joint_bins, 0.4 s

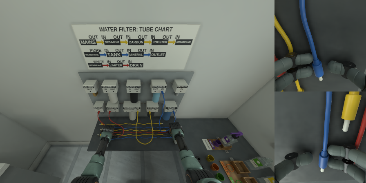R joints 12 4 64 -9 -72 -4, 485 -321 1, 7 -21 -98, 99 11 5, 22, tips 0 -20 130, 12 19 130, -12 19 131. L joints 8 -4 69 -17 -74 -1, 464 251 2, 7 20 -98, -99 10 -5, 22, tips 0 20 129, 12 -19 130, -12 -19 130. Torso joints 891. Base. Head 0 41. Camera 137 0 861, 75 0 -66, 0 -100 0

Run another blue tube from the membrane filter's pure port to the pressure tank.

128 128 127 128 129 128 35 128 130 128 128 125 128 128 124 128 128 128 127 128 129 128 36 128 125 128 128 130 128 128 131 128 128 128 128 128 128 128
